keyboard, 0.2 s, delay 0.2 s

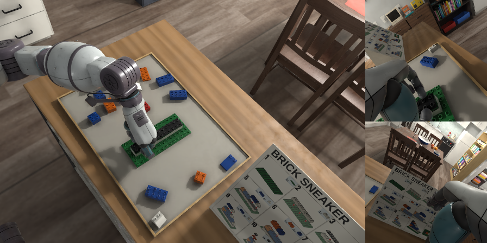R 211 482 -16, 0 100 0, 82 0 57, 119, tips 21 -14 152, 30 130 154, 6 130 155. L -37 810 380, 0 100 0, -65 0 76, 13, tips 25 -34 134, 27 -80 135, 9 -56 79. Base. Camera 848, 10 85 51, 99 -12 0

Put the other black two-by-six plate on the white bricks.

L> r1 z3 thumb 0 1 0 index 0 -1 0
